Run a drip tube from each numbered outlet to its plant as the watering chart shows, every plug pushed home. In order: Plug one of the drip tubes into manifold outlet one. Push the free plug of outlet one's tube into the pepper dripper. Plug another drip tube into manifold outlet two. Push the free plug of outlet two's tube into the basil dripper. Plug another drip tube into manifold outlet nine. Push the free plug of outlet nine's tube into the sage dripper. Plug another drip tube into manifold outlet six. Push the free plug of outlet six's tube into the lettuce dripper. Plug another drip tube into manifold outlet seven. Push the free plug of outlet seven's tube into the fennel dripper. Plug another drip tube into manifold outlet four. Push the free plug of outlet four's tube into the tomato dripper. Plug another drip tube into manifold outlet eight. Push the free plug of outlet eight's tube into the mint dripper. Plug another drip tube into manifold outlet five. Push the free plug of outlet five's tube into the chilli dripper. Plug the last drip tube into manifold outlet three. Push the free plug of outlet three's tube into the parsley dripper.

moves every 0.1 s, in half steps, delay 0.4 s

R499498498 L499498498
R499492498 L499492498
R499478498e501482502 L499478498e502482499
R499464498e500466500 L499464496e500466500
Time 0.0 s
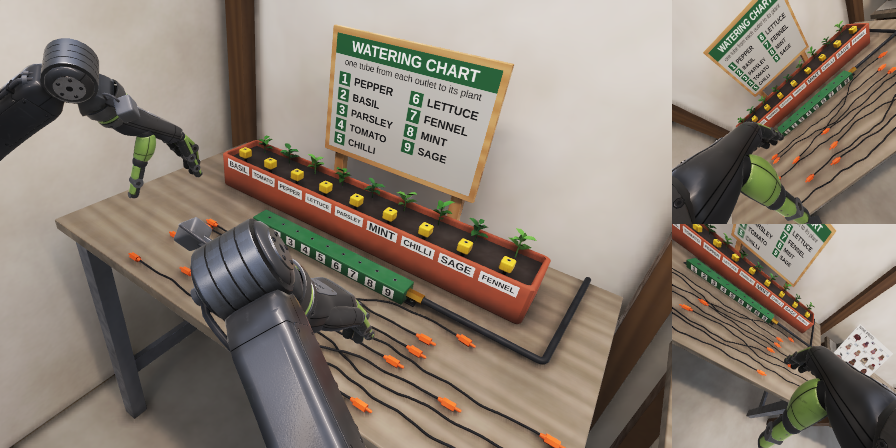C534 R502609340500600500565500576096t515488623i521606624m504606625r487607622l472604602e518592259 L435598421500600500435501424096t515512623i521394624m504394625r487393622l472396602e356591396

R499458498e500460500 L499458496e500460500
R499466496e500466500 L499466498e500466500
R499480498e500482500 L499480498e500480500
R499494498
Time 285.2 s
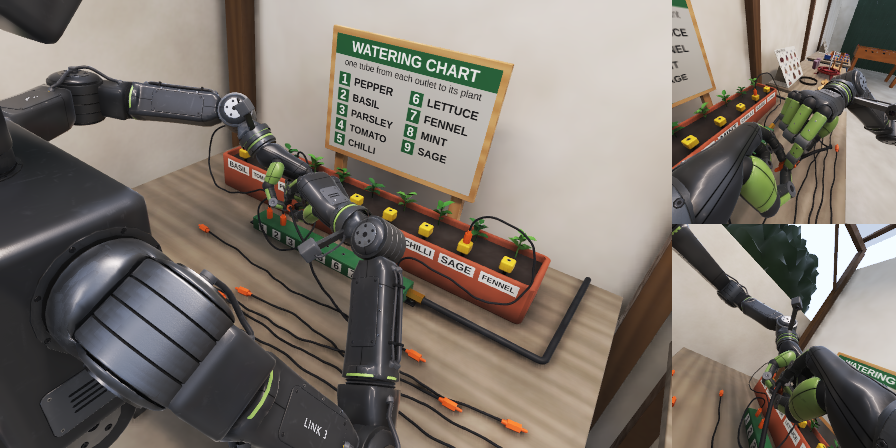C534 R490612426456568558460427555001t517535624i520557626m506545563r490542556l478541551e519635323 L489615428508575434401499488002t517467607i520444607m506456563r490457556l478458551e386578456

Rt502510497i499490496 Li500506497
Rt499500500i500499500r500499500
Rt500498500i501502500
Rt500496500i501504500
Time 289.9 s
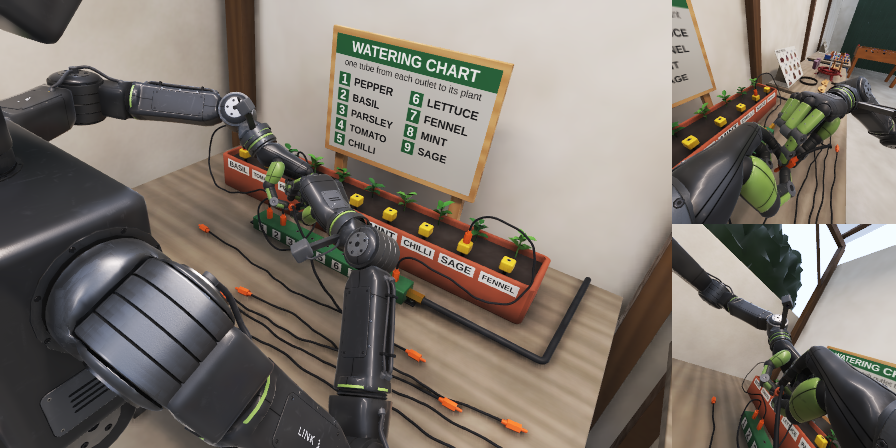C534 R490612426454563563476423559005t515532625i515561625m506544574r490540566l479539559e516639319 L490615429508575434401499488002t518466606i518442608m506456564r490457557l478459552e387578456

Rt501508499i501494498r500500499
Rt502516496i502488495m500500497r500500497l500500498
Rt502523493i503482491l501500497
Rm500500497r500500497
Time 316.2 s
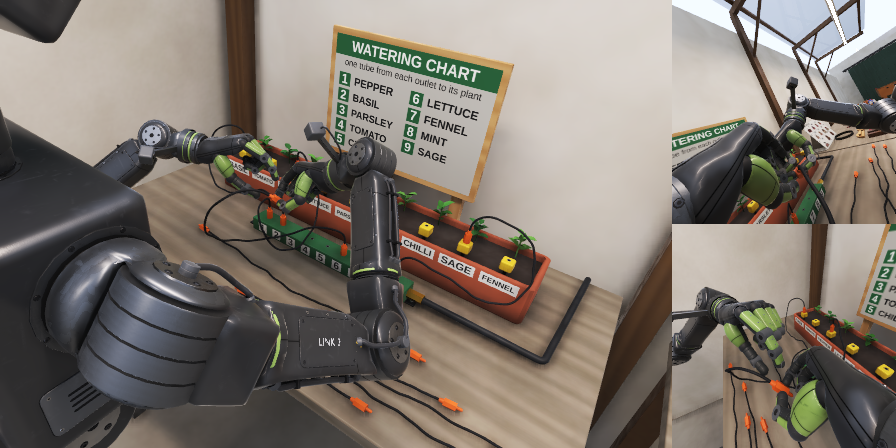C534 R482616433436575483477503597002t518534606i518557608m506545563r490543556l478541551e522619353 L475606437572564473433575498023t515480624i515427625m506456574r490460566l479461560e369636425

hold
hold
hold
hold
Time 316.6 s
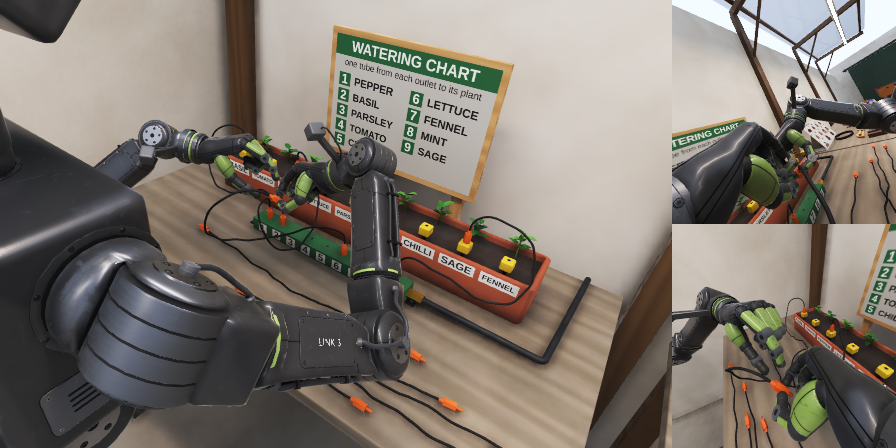C534 R482616433436575483477503597002t518534606i518557608m506545563r490543556l478541551e522619353 L475606437572564473433574498023t515480624i515427625m506456574r490460566l479461560e369636425

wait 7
L506504489500498500500t500498500i500502500
L512512482t500495500i500504500
R501498497 L516516481499498498500
L516516485499496496500t500496500i500504500
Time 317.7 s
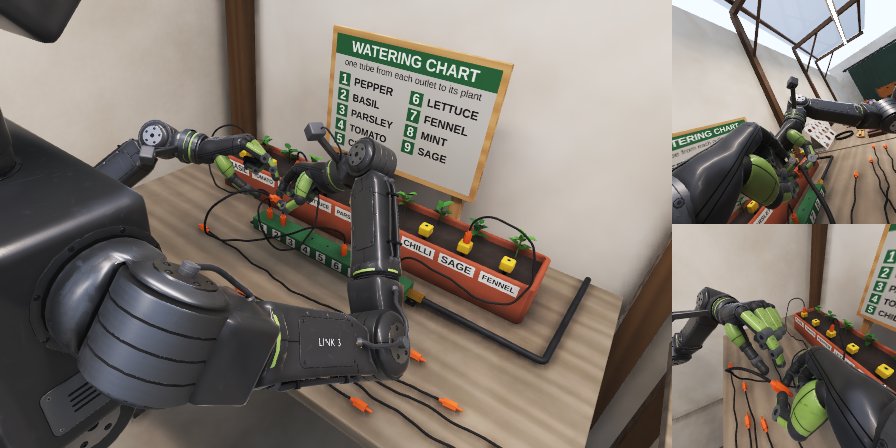C534 R482616433436575483477503597002t518534606i518557608m506545563r490543556l478541551e522619353 L475606437572564473433575498023t515480624i515427625m506456574r490460566l479461560e369636425

L513514490499496498500t500496500i500504500
L511508496i500504500
L506504498500498500500t500499500i500502500
Lt501494499i501506499m500500498r500500497l500499498
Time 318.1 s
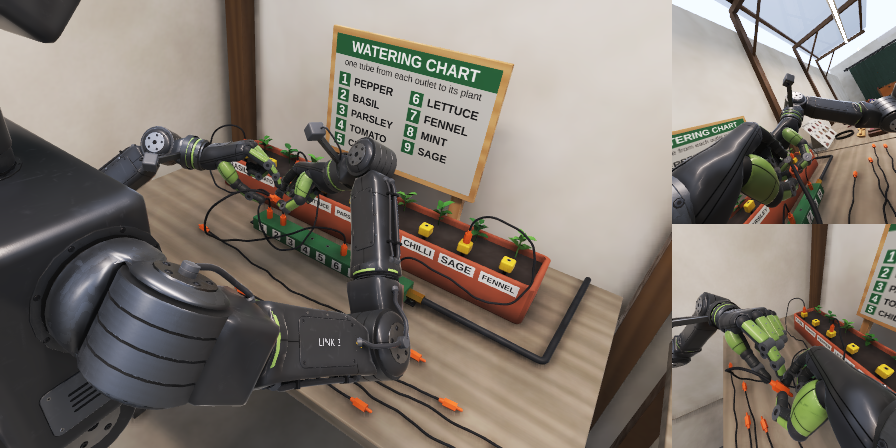C534 R482617433436575483477503597002t518534606i518557608m506545563r490543556l478541551e522619353 L478609434573563474434575497017t515475624i515430625m506456574r490460566l479461560e370638422

Lt500499500i500502500m499500500r500500499l499500500
Lt501495499i501505499m500500498r500500498l500500499
Lt500501500i499500500m500500501r500500501l500500501
Li499499500r500500501
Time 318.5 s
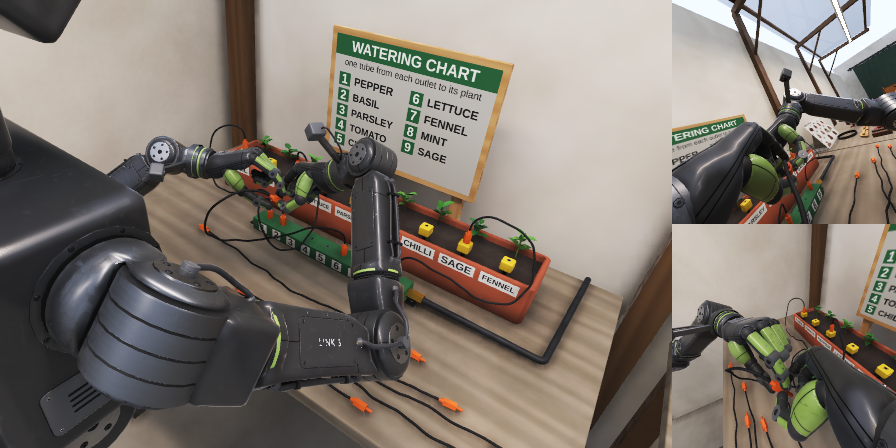C534 R482617433436575483477503597002t518534606i518557608m506545563r490543556l478541551e522619353 L480611434574563475434575495012t515473624i515434625m506456574r490460566l479461560e371639421

Lt500498501i500502501
Lr500500501
hold
Lt499495500i500506500
Lt499495500i500506500
Lt499497500i500506500
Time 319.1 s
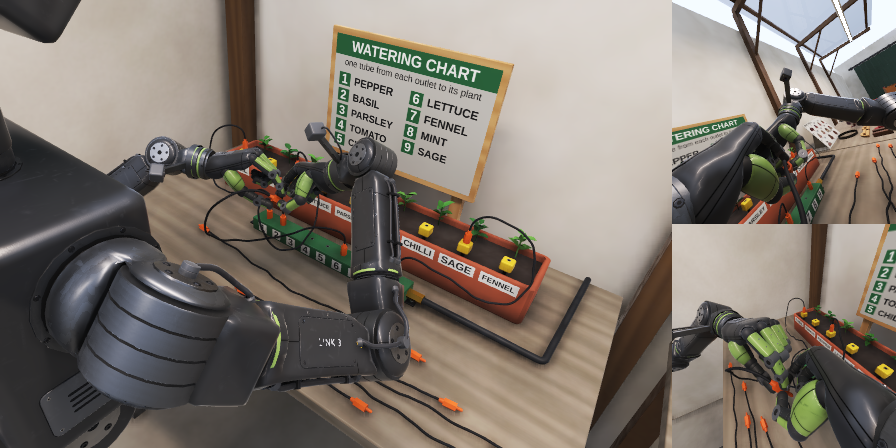C534 R482617433436575483477503597002t518534606i518557608m506545563r490543556l478541551e522619353 L480611434574563475434575495007t515469624i515437625m506457574r490460566l478461559e371639421

Rt499504498i502491495 Lt501493497i501507497r500500499
L499498498t502485495i503514494m500500497r500500497l500500498
Lt503479492i504520491l501500497
Lm500500497r500500497
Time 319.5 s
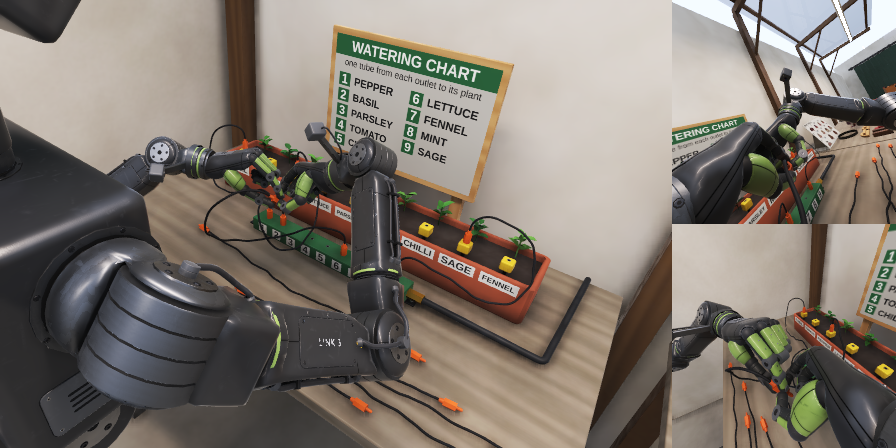C534 R482617433436575483477503597002t518534606i518557608m506545563r490543556l478541551e522619353 L480611434574563475434575495002t515466625i516441626m506456574r490460566l478461559e371639421

Lm500500497r500500497l501499498
Lm500500497r500500497l501500498
Lm500500497r500500497l500500498
hold
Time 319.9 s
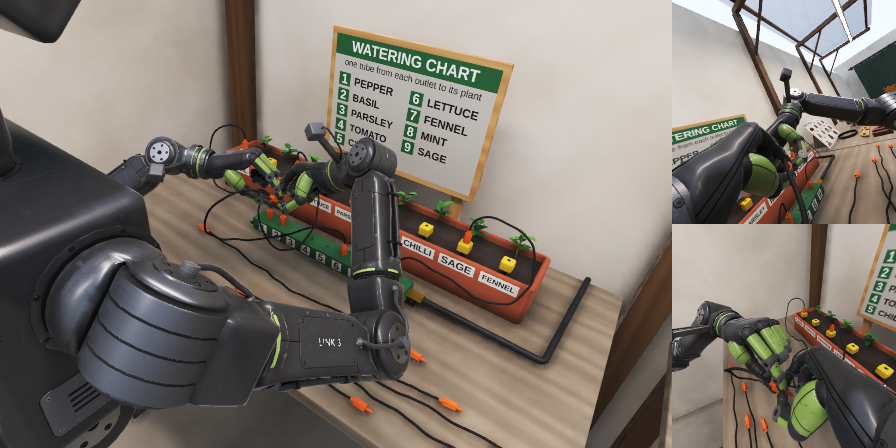C534 R482616433436575483477503597003t518533607i519556608m506545563r490543556l478541551e522619353 L480611434574563475434575495000t515465624i518442626m506456571r490460563l479461557e371639421

Lm500500497r500499497l500500498
hold
Lt503481493m500500497r500499498l500499498
Rt500504498i501494497
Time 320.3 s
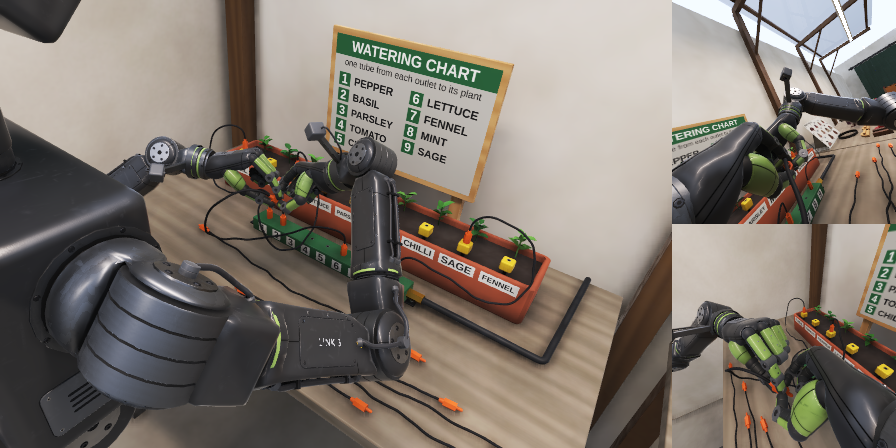C534 R482616433436575483477502597003t518533607i519556607m506545563r490543556l478541551e522619353 L480611434574563475434575495000t515464624i519442626m506456568r490460560l479460555e371639421

Rt500501499i500498499 Lm500499498r499499498l500499498
Rt500499500i500501500
Rt500496501i500503500
Rt500494501i500505500 Lt504480492m500499499r500498499l500499499
Rt498485499i498519499m500499505r500498504l500500503
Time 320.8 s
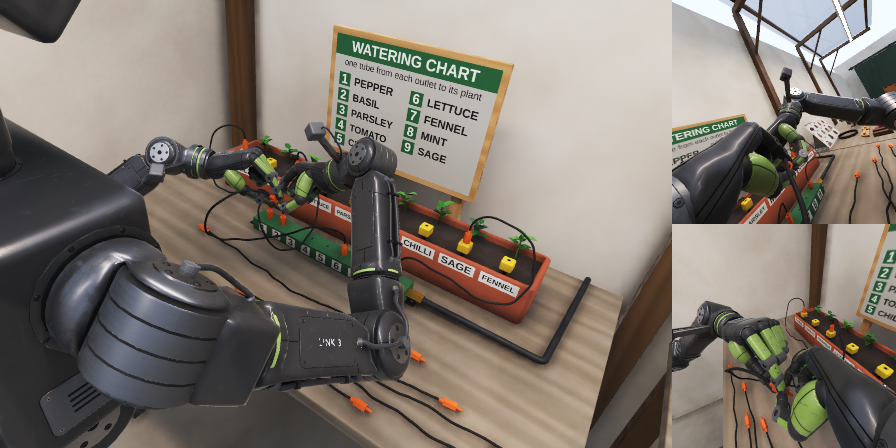C534 R482616433436575483477502597003t518533607i519556607m506545563r490543556l478541551e522619353 L480611434574563475434575495000t516464624i519442626m506456564r490459557l478459552e371639421

Rt497487499i497517500m500498507r500499504l500499503
Rt499491500m500498507r500498507l501498506
Rt500498499m500500506l500499503
Rm500500504r500500504 Lt504481493i500521491
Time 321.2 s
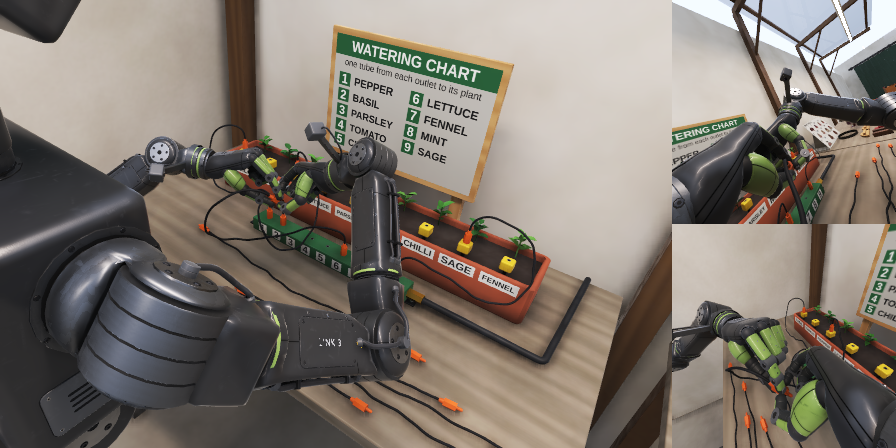C534 R482617433436575483477503597010t518528608i519560608m506545563r490543556l478541551e522619353 L480611434574563475434575495001t516464624i519442626m506455563r490458556l478458551e371639421

Rt500501499m500500503r500500502l500500502
R499500498m500500502r500500502
R502500499 Lt504480493i503519492
R511504500r500500502l500500502
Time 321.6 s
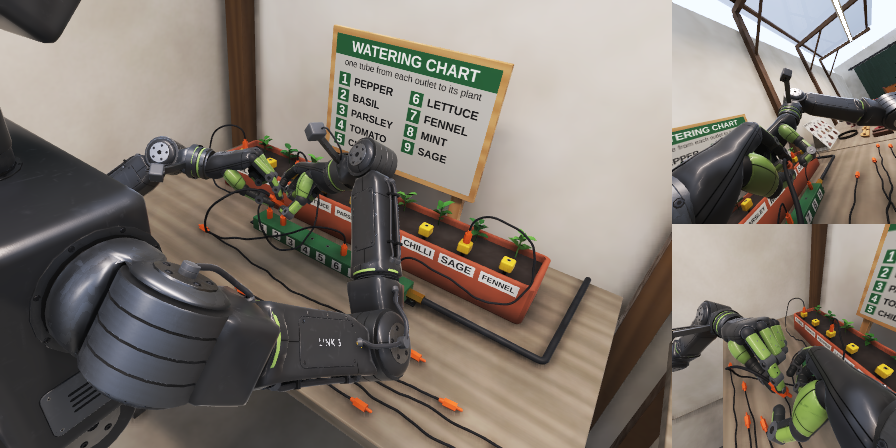C534 R482617433436575483477503597028t516517607i516576607m506544572r490541563l478540556e522619353 L480611434574563475434575495001t516464624i519442626m506455563r490457555l478458550e371639421

R520508501 L500498500
R532502505 L501496508497496503500
R537492507l501499501 L502492521494492507500t501481492i501520491
R533484507 L504488539490486513500
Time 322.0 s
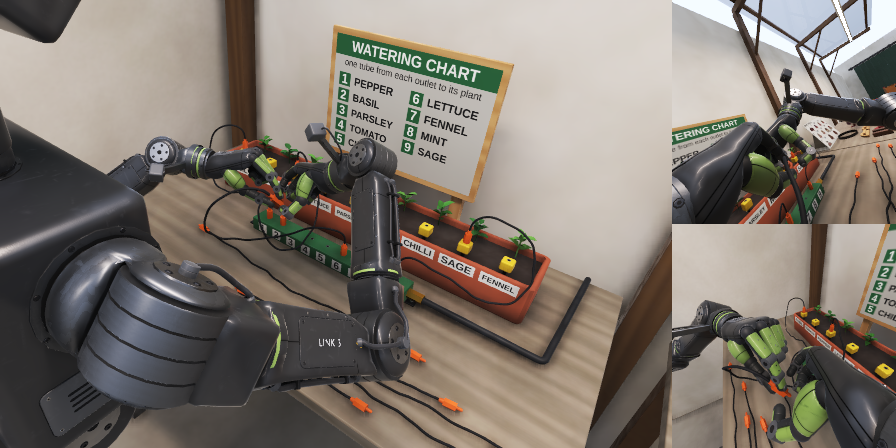C534 R483617433436575483477502597027t516518607i516576607m506544574r490541565l478540558e522619353 L480611434574563475434575495001t518464624i517442626m506455563r490457555l478458550e371639421

R523484504 L507486555486480518500
R514488499 L508482565485476521500
R510494494501502497500 L510482569483474522500
R516494487504506494500 L510482569483474522500
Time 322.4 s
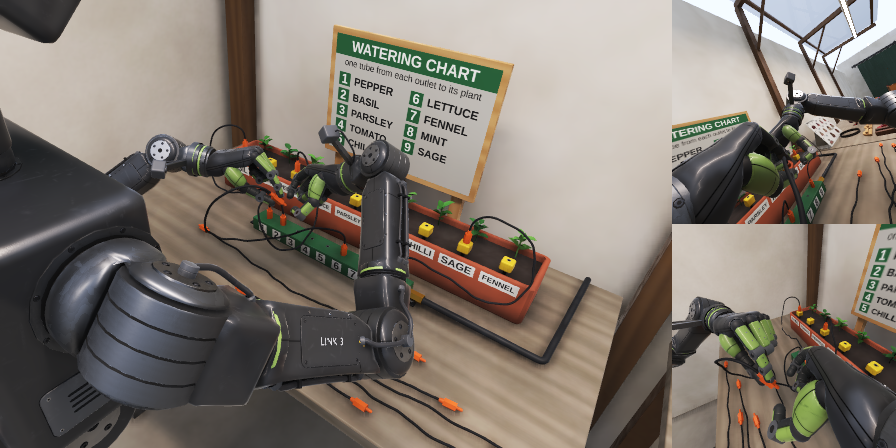C534 R490617434436575483477503597027t516518607i516576607m506544574r490541566l479539560e524616354 L480610437573565476432573490001t519464624i516442625m506455563r490457555l478458550e372637424

R526490479505508490500 L511484567483474524500t500480493
R537488473506510487500 L517486566483474524500
R541486469505512485500 L523490564483476524500t499480493
R543486468507514484500 L531496563483476524500
